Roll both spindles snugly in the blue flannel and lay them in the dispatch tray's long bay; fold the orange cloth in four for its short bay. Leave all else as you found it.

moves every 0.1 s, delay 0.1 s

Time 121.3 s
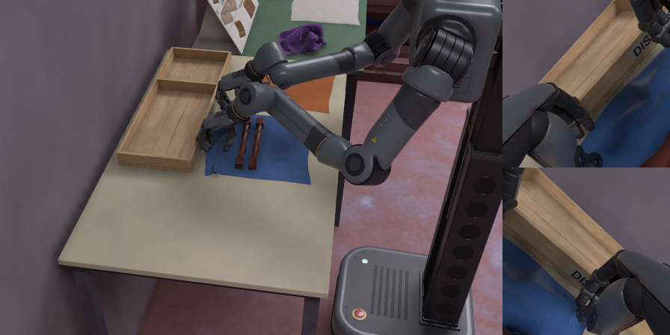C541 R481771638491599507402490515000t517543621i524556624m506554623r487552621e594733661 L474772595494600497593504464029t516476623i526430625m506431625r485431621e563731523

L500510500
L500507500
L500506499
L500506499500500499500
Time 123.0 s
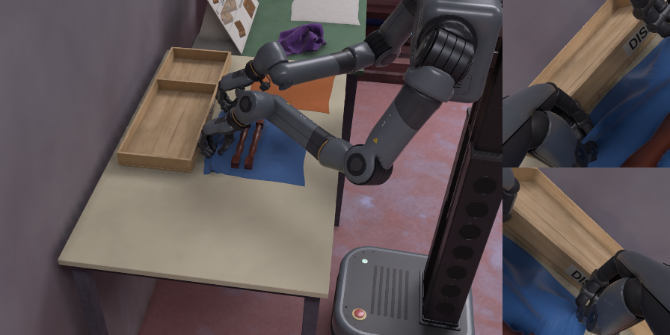C541 R481771638491599507402490515000t517543621i524556624m506554623r487552621e594733661 L473777595492600498593506464006t518462621i525440623m506438623r486439621e563731524

L497502500t500495499i500503500m500502500r500502500
L499502500500500500500i500502500
Li500502500r500502500
L500501500t501495499i500503500m500502500r500502500
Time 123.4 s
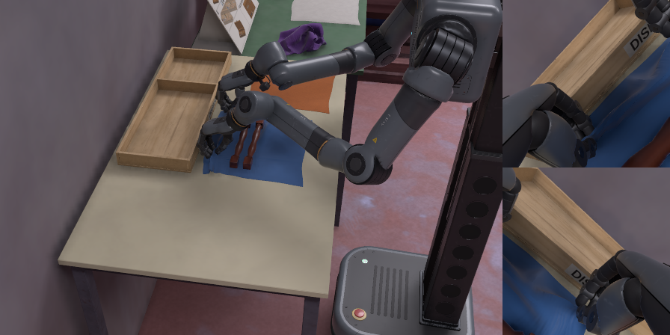C541 R481771638491599507402490515000t517543621i524556624m506554623r487552621e594733661 L472777595491600498593508464000t518458620i524443623m506441623r486441621e563731524

Lr500502500
Li500504499m500502500r500502500
Lt501493498i500505499m500502500r500502500
Lr500502500
Lm500502500
Lt501492497i500506498r500502500
L500501499m500502499
L500500499
L500499500
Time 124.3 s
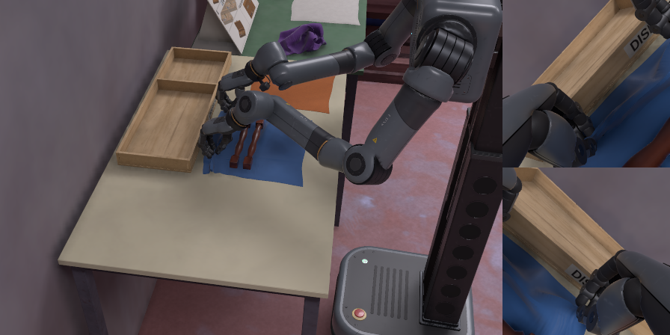C541 R481771638491599507402490515000t517543621i524556624m506554623r487552621e594733661 L472776595491600498593508464000t518458621i524444624m506445623r487446621e563731524

Lm500501500
L500499500
L500498500
L501495500
L502493499t501491497
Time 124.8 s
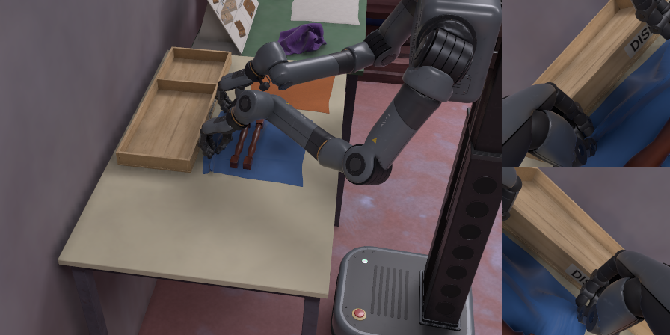C541 R481771638491599507402490515000t517543621i524556624m506554623r487552621e594733661 L472776595491600498593507464000t518458621i524444624m506445623r487447621e563731524

L504489498501500503500
L506486497502500505500
L505490498i499507498m500502500r500501500
hold
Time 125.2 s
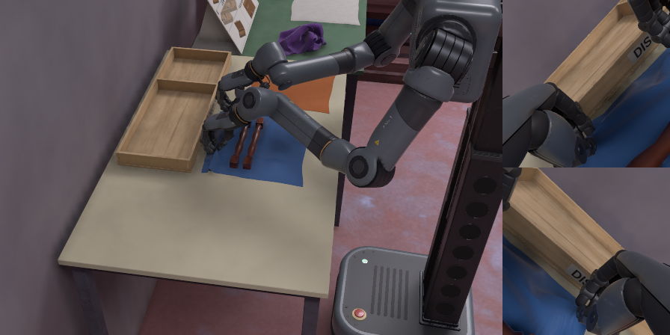C541 R481771638491599507402490515000t517543621i524556624m506554623r487552621e594733661 L474771595488599499593511464000t518457621i524443624m506445623r487447621e565732521

Lm500502499
L499500501t501491497i499508497m500502499r500501500
hold
hold
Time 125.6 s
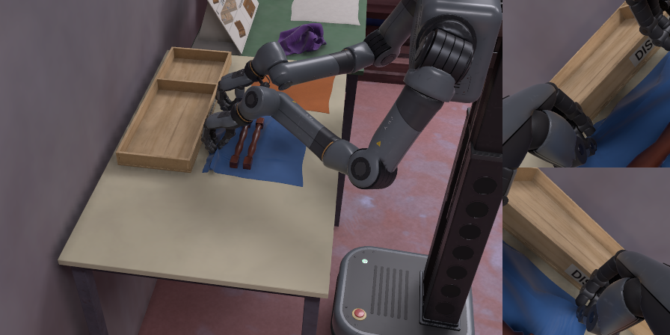C541 R481771638491599507402490515000t517543621i524556624m506554623r487552621e594733661 L474771594487599500593512464000t517458621i524444624m506446623r487448621e566732521

hold
R508495499 L507494498499499500500t501490496
R515490497500501501500 L514490496
R520489496500502501500 L518490495499499500500
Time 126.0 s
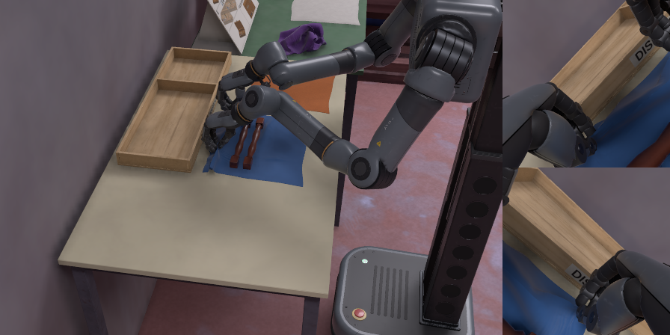C541 R482771638491599507402490515000t517543621i524556624m506554623r487552621e595734661 L475770594487599499593512465000t517457622i524443624m506446623r487448621e566732521

R522493495 L519493495499499500500e509502491
R523497495501500501500 L519497495
R523499495501500502500 L518500495500500501500
R524500495 L518499496500500502500
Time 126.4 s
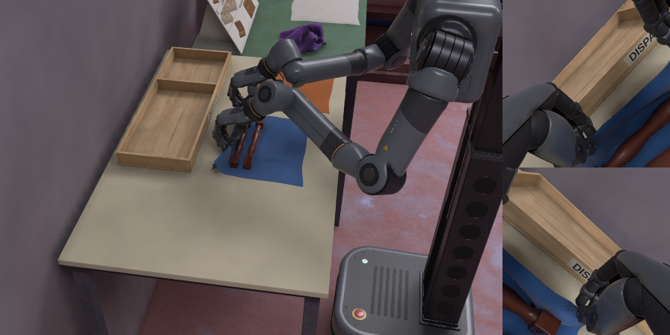C541 R491767636489599508402488517000t517543621i524556624m506554623r487552621e603736662 L483766592487599498593512466000t517457622i524443624m506446623r487448621e571733517

R524500495500500501500 L519499496500500502500
R524500495500500502500 L519500495
R523500495 L518501495500500501500
R521503496500500501500 L517503495500500502500
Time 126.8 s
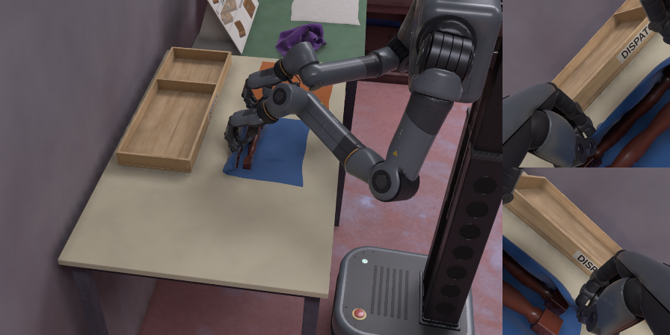C541 R501767634486599508403485517000t517543621i524556624m506554623r487552621e613738662 L491766590484599498593514466000t517457622i524443624m506446623r487448621e578735513

R518506496500500501500 L516506496
R517508496500500501500 L516508497500500501500
R515508497501500501500e515499503 L515508497
R509505499 L509505497
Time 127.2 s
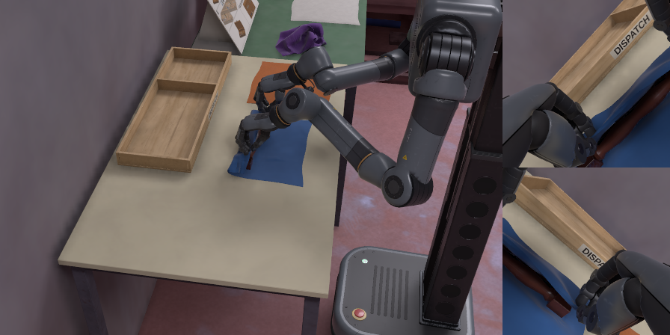C541 R510769632484598508403483517000t517543621i524556624m506554623r487552621e622739662 L498768588482598498593517466000t517457622i524443624m506446623r487448621e585735510

hold
L500501500
hold
hold
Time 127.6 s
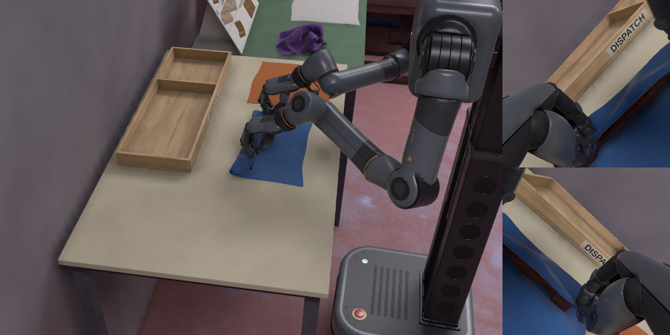C541 R512771632484598509403483517000t517543621i524556624m506554623r487552621e624738663 L500770587482598498593517466000t517457622i524443624m506446623r487448621e587735509

hold
R501500499i499493498 L501499500
R502500499499500499500t501503499i500497499m500501500r500503500 L502500499t500496498i500504498m500499500r500497500
R503500499t500493501i500504500m500507501r499509500 L503500499500500499500t500506501i500497500m500494501r499492500
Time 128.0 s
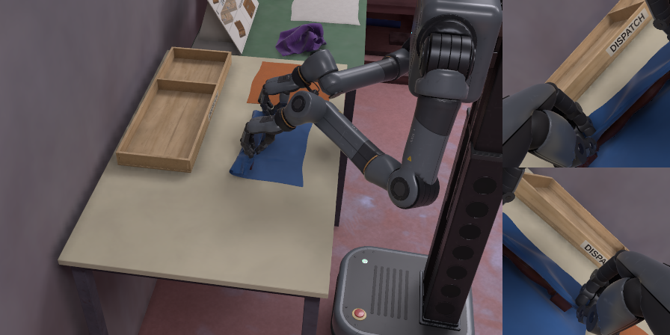C541 R512771632484598509403483517000t517543621i524556624m506554623r487552621e624738663 L501770587482598498593517466000t517457622i524443624m506446623r487448621e588735509

R503500500500500498500t500486503i501508501m500510502r499511500 L503500499500500498500t499513502i501492500m500490501r499492499
R503500500t500486503i501509501r499509500 L503499500t499515502i501491501r499492500
R504500499500500498500t500493502i500504501m500503501r500504500 L504499499500500498500t500507501i500497500m500498500
R511499497499500497500t500493500i501506500m500505500r499507500 L510499496499500497500t500507500i500495500m500495500r499492500
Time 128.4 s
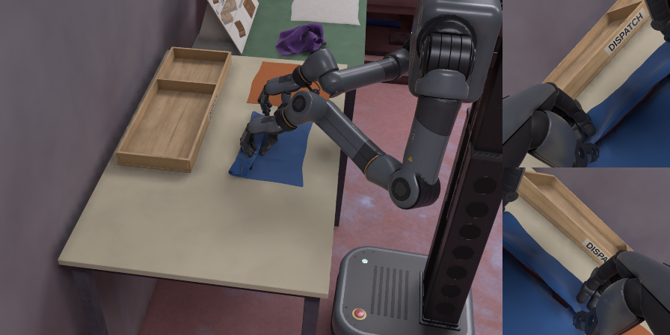C541 R513771632486599508403485517014t517532623i525563625m506563625r486562621e624738663 L502770587484599498593515466014t517468623i525437624m506437624r486440621e588735509

R518498496499500497500t500489500i501510500m500510500r499511500 L517498493499500496500t500509500i501491500m500490500r499490500
R522497496499500496500t500486500i501513500m500514500r499511500 L521498491499500496500t500514500i501486500m500486500r499489500e510497489
R522497496499500496500r499510500 L522497489499499496500r499489500e511496488
R522494495499501496500 L521494482499496496500
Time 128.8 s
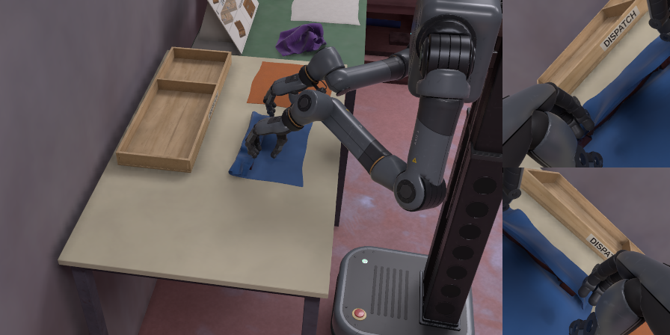C541 R520770630491599507402490517035t517521624i526573625m506573625r485573621e628738662 L508769584489599497594510466034t517478623i526427624m506427624r485429621e591735506

R522491495499502496500 L521491475500493496500
R523488494499502497500 L521488469500491497500
R521488494500502497500 L521488469499491497500
R513493496 L513492481
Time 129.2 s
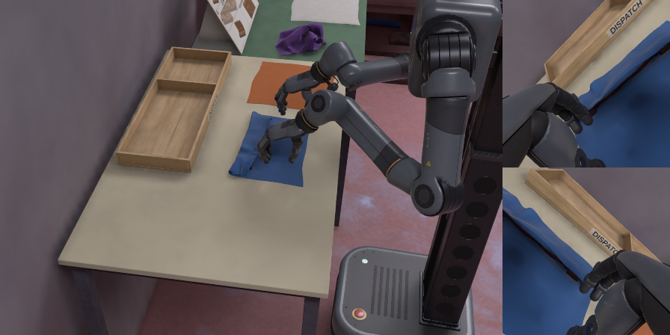C541 R530766628496600506402495519046t517516624i526578625m506578625r485578621e634738661 L518765574494600496597505475046t517484623i526422624m506422624r485422621e601732500

R504497499500501499500 L504498494
hold
hold
hold
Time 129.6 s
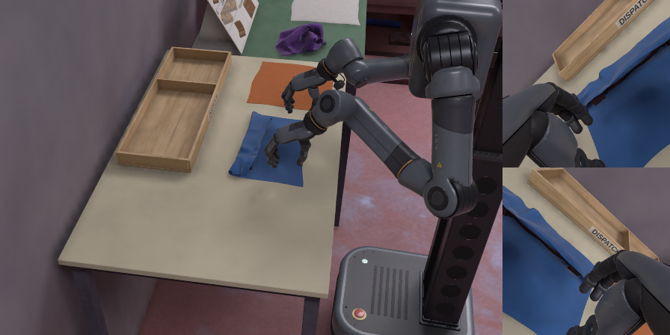C541 R534764627498600506402497521046t517516624i526578625m506578625r485578621e636738660 L521763569496600495598503479046t517485623i526422624m506422624r485422621e605731498

hold
R501500499
L500500500
hold
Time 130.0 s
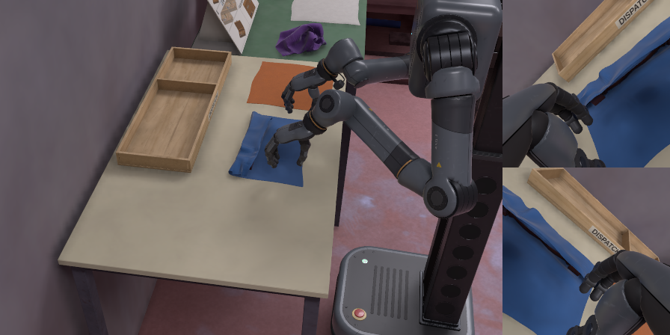C541 R534764627498600506402497521046t517516624i526578625m506578625r485578621e636738660 L521763569496600495598503479046t517485623i526422624m506422624r485422621e604731498

hold
hold
R500510501 L502510501
R499521503 L503521502
